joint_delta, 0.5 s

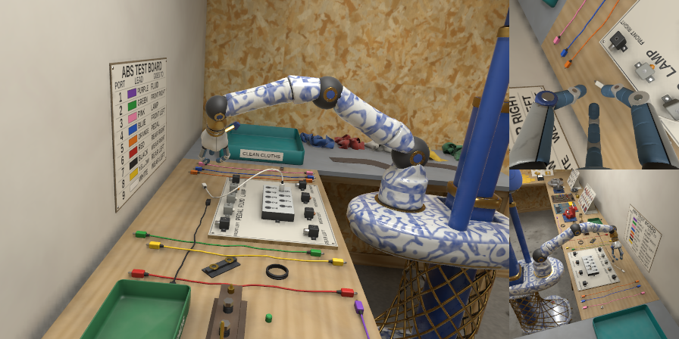R joints -6 54 0 55 -40 72 -89, 698 -87 134, 12 -60 -79, -26 75 -61, 27, tips 0 -22 147, 18 10 146, -18 10 146. Torso joints 521. Base. Camera 524 1164 516, 2 -95 -31, -100 -5 8

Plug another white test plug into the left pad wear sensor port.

R441536421640370312666500t500500500i500500500 B500500500
